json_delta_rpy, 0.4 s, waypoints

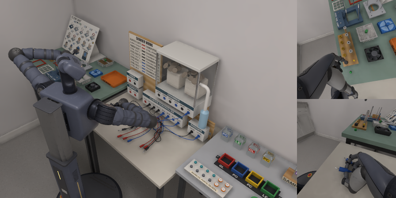R 342 44 818, -48 12 -87, 23 97 0, 1, tips 18 35 106, 22 57 107, 7 45 63, -10 42 56, -22 41 51. L 414 340 1057, 17 -49 -85, 0 -87 50, 72, tips 15 12 123, 16 -106 124, 6 -44 74, -10 -40 66, -21 -39 60. Base. Camera -743 -964 2133, 69 40 -61, 51 -86 1

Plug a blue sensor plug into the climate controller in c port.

{"right": {"position": {"x": 16.6, "y": -48.2, "z": 60.0}, "rotation": {"roll": -1.6, "pitch": -0.4, "yaw": 20.7}, "grip": 0.00, "thumb": {"thumb_x": 5.1, "thumb_y": 18.5, "thumb_z": -11.0}, "index": {"index_x": 0.0, "index_y": -18.0, "index_z": -11.0}, "middle": {"middle_x": 0.0, "middle_y": 0.0, "middle_z": -0.1}, "ring": {"ring_x": 0.0, "ring_y": 1.0, "ring_z": 0.0}, "little": {"little_x": 0.8, "little_y": -0.9, "little_z": 0.6}}, "left": {"position": {"x": -0.1, "y": 0.2, "z": 0.1}, "rotation": {"roll": -0.5, "pitch": 0.2, "yaw": 0.7}, "thumb": {"thumb_x": -0.1, "thumb_y": -0.3, "thumb_z": 0.1}, "index": {"index_x": 0.2, "index_y": -0.1, "index_z": 0.4}, "middle": {"middle_x": 0.0, "middle_y": 0.0, "middle_z": -0.1}, "ring": {"ring_x": -0.1, "ring_y": -0.1, "ring_z": -0.6}, "little": {"little_x": -0.5, "little_y": 0.0, "little_z": 0.6}}, "base": {"forward": -0.3, "left": 0.0, "turn_left": 0.0}}
